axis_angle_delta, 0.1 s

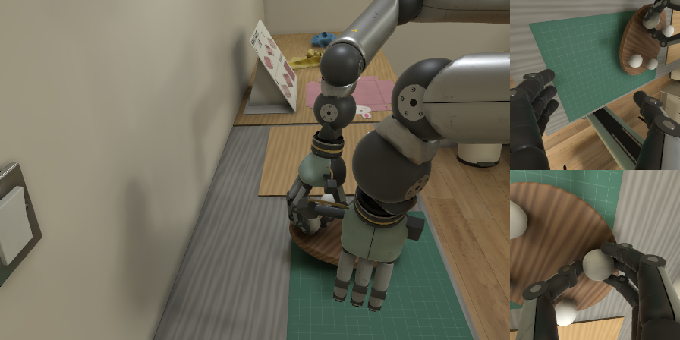R 603 -18 81, 18 8 -98, 96 19 19, 34, tips 0 -22 143, 23 17 145, 0 30 147, -23 16 144. L 528 246 189, 3 -48 -88, -26 -85 46, 103, tips 0 62 145, 23 -59 147, 0 -59 147, -23 -59 147. Base. Camera 599 802 617, 12 -88 -45, -99 -10 -7

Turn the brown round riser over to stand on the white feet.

right position: -1.0 -0.4 2.1; rotation: 0.42 -0.91 0.00 6.7; gripper: 2.0; thumb: 0.0 2.2 -0.8; index: 0.0 -0.9 -0.3; middle: 0.0 -2.4 -0.7; ring: 0.0 -0.7 -0.3
left position: 2.0 -4.6 -1.7; rotation: -0.87 0.13 -0.47 13.7; gripper: 8.8; thumb: 0.0 -0.6 0.0; index: 0.0 1.1 0.0; middle: 0.0 1.1 0.0; ring: 0.0 1.1 0.0
base: 0.0 0.0 0.0
